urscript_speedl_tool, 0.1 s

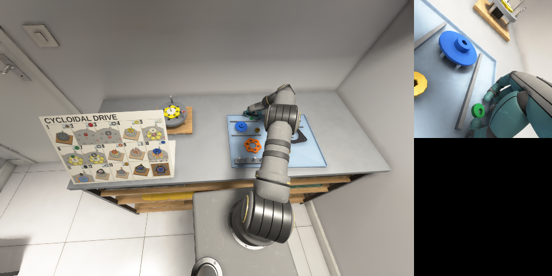R 241 684 581, 0 100 0, -96 0 27, 18, tips 13 18 90, 14 60 91, 5 37 61. Base. Head -6 57. Camera 690, 0 83 55, 100 0 0

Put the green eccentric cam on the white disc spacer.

speedl(in_tool([0.002, 0.001, 0.012, 0.00, 0.00, 0.00]), a=5)
rq_move(200)
set_thumb([0.002, 0.016, -0.002])
set_index([0.000, 0.000, 0.000])
set_middle([0.000, 0.000, 0.000])
set_base([0.000, 0.000, 0.00])
set_head([0.00, 0.00])
